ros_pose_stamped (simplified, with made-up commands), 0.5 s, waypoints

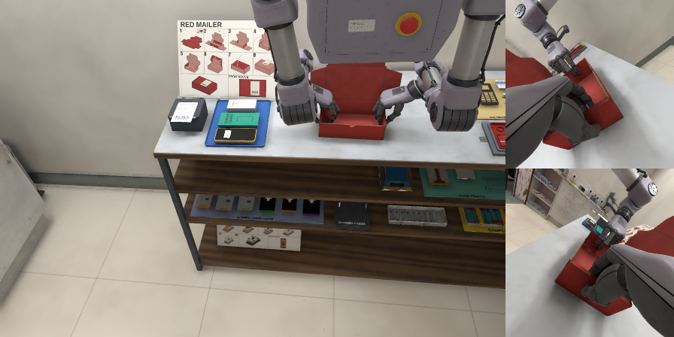R 296 -121 43, 2 19 -98, 6 98 20, 3, tips 15 37 124, 21 55 125, 5 55 124, -12 43 55, -28 40 51. L 307 86 40, -1 -11 -99, 6 99 -11, 30, tips 15 -26 123, 23 -71 125, 5 -72 125, -11 -40 63, -27 -38 57. Base. Camera -861 133 987, 69 14 -71, 10 -99 -9
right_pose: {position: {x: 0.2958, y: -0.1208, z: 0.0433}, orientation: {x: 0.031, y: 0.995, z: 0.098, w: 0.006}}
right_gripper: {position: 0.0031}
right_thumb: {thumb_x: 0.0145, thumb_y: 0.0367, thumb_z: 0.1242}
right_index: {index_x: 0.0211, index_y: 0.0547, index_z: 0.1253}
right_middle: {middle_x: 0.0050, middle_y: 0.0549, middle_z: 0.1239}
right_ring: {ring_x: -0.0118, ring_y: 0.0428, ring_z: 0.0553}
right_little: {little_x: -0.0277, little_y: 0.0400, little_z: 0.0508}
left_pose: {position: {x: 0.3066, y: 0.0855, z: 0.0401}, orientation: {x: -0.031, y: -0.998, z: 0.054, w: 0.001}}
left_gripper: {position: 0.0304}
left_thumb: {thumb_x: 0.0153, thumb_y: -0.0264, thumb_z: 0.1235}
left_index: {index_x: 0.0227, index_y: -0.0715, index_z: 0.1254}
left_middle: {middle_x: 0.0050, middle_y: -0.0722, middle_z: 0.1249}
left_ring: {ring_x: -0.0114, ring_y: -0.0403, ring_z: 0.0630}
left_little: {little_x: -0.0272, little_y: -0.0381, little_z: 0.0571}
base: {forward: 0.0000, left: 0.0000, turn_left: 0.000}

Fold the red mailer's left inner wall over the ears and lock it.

right_pose: {position: {x: 0.2943, y: -0.1201, z: 0.0402}, orientation: {x: 0.031, y: 0.995, z: 0.099, w: 0.003}}
right_gripper: {position: 0.0000}
right_thumb: {thumb_x: 0.0222, thumb_y: 0.0752, thumb_z: 0.1040}
right_index: {index_x: 0.0191, index_y: 0.0306, index_z: 0.1124}
right_middle: {middle_x: 0.0050, middle_y: 0.0369, middle_z: 0.1121}
right_ring: {ring_x: -0.0116, ring_y: 0.0419, ring_z: 0.0558}
right_little: {little_x: -0.0274, little_y: 0.0397, little_z: 0.0512}
left_pose: {position: {x: 0.3064, y: 0.0915, z: 0.0403}, orientation: {x: -0.031, y: -0.996, z: 0.086, w: 0.002}}
left_gripper: {position: 0.0114}
left_thumb: {thumb_x: 0.0151, thumb_y: -0.0313, thumb_z: 0.1227}
left_index: {index_x: 0.0226, index_y: -0.0646, index_z: 0.1243}
left_middle: {middle_x: 0.0050, middle_y: -0.0672, middle_z: 0.1237}
left_ring: {ring_x: -0.0114, ring_y: -0.0403, ring_z: 0.0629}
left_little: {little_x: -0.0270, little_y: -0.0383, little_z: 0.0576}
base: {forward: 0.0000, left: 0.0006, turn_left: 0.001}
